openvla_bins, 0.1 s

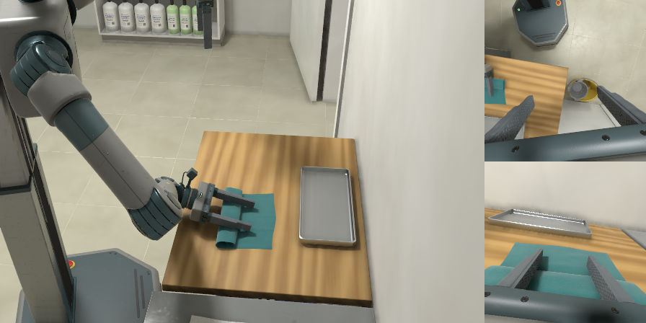R 19 158 1631, 96 28 7, -11 59 -80, 90. L -122 -407 1782, 0 80 60, -21 -59 78, 128. Camera 1128, 0 -80 -60

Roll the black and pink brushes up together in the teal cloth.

122 124 126 129 129 128 180 128 128 128 128 128 128 255
